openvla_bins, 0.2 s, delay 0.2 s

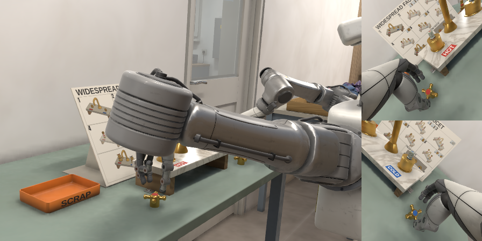R 211 90 1397, -5 98 20, -91 -13 39, 56, tips 13 15 134, 26 87 135, 7 87 136, -11 44 71. L -65 156 1016, -6 98 21, 66 19 -73, 55, tips 13 -15 134, 26 -86 135, 7 -87 135, -11 -44 72. Base. Camera 428, 5 -98 -21

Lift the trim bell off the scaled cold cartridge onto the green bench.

104 108 111 128 139 129 139 128 128 128 128 128 128 128 128 128 128 128 128 133 101 151 129 116 125 138 128 128 128 128 128 128 128 128 128 128 128 128 128 128 128
